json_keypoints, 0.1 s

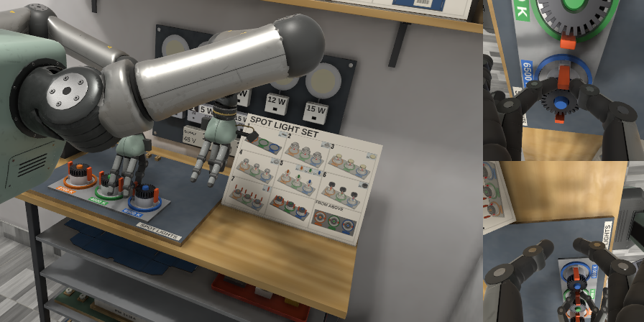R 448 -327 185, 0 -1 -100, -100 -1 0, 21, tips 0 -20 145, 23 101 130, 0 19 147, -23 101 131. L 423 -88 86, -4 -9 -99, 100 3 -4, 11, tips 0 15 144, 23 -82 144, 0 -14 147, -23 -78 145. Base. Camera -389 -651 626, 87 27 -41, 35 -93 13
{"right": {"points": [448.4, -326.6, 304.7, 468.9, -327.1, 184.7, 427.7, -327.4, 184.7], "thumb": [0.0, -20.3, 144.8], "index": [23.0, 101.5, 130.2], "middle": [0.0, 18.6, 146.7], "ring": [-23.0, 100.6, 131.0]}, "left": {"points": [428.0, -76.9, 205.6, 438.6, -87.4, 85.6, 407.6, -88.4, 86.9], "thumb": [0.0, 15.1, 144.5], "index": [23.0, -82.0, 143.7], "middle": [0.0, -13.5, 146.6], "ring": [-23.0, -77.9, 144.7]}, "base": [0.0, 0.0, 0.000]}

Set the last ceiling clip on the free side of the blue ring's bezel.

{"right": {"points": [448.5, -326.6, 304.7, 469.3, -327.0, 184.6, 427.3, -327.3, 184.7], "thumb": [0.0, -21.2, 144.8], "index": [23.0, 102.9, 128.9], "middle": [0.0, 18.7, 146.7], "ring": [-23.0, 103.0, 128.6]}, "left": {"points": [427.9, -77.0, 205.3, 438.3, -87.5, 85.2, 407.6, -88.4, 86.6], "thumb": [0.0, 16.1, 144.5], "index": [23.0, -81.6, 143.9], "middle": [0.0, -13.0, 146.0], "ring": [-23.0, -78.9, 144.9]}, "base": [0.0, -0.1, 0.000]}
